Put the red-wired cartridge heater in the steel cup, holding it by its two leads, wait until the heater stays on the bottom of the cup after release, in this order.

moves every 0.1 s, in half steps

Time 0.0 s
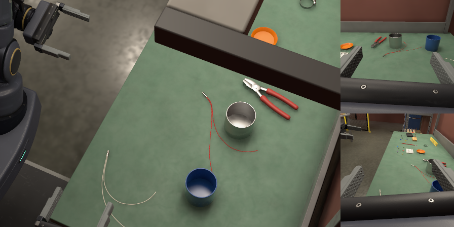C562 R458785352535507593593484466110e381728306 L446799463593507464463510407110e409718484

R498498500 L498498500
L509504498502504502500
L526512493505510505494
L550522488509518508500
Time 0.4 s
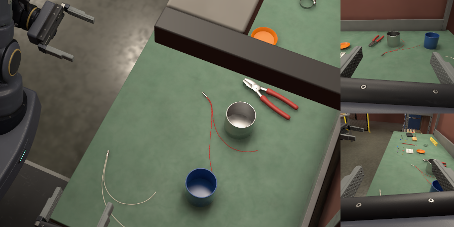C562 R458785351536507593593484466110e380728306 L450800462591510460459511409110e409718482

L573530483512524511489
L588536480514528513500
L593538479515530516491
L594540480515532517500
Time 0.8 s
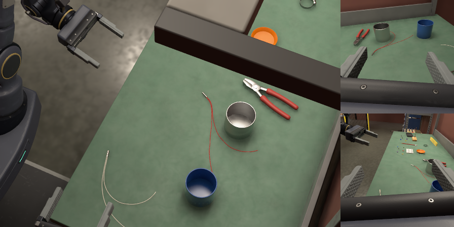C562 R458785352536507593593484466110e381728306 L468808458579523444440514421095e412717481

L594540480517532516495
L594540480517532516500
L596540480517532516495
L594540481517530516500
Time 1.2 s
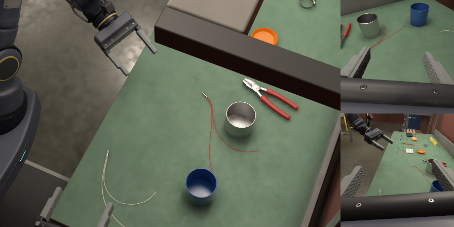C562 R458785352536507593593484466110e380728306 L488816454561538430422514439085e420722484

L594540481517530516496
L592540481515532516500
L594540481515532516495
L592540483517532516500
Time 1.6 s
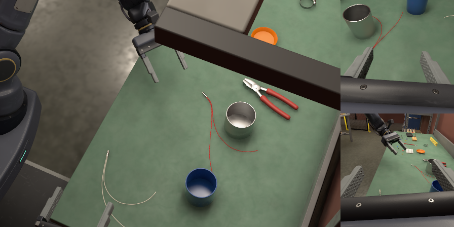C562 R458785352536507593593484466110e380728306 L507825450539551424409510460076e436731487

L589538485517530516496
L589538485515530516500
L583534485515528514500
L568528488512524511500
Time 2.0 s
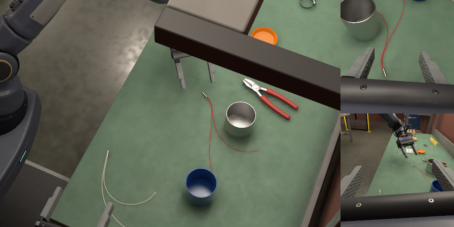C562 R458785352536507593593484466110e380727306 L525832447516563424402502481072e454744482

L549518492509516508500
L527512498505508505500
hold
hold
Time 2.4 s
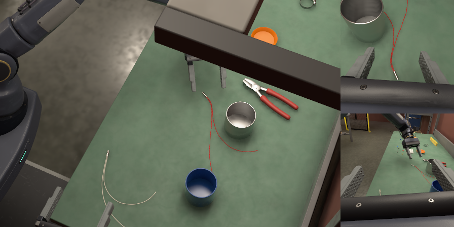C562 R458785352536507593593484466110e380727306 L531835446509565425401499487072e461752479

L498496500500500498500
hold
L499500496500500498460
L499506485500498500460
L502514472500498500460
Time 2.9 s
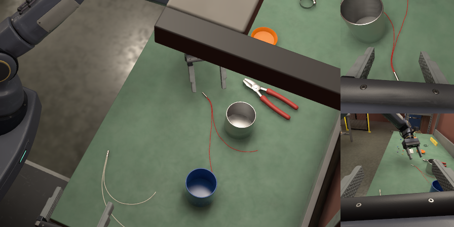C562 R458785352535507593593484466110e380727306 L531835445510566425401500486072e461752479

L504520464500496500500
L503524458500496500461
L503524456500494500500
L503524456500494500500
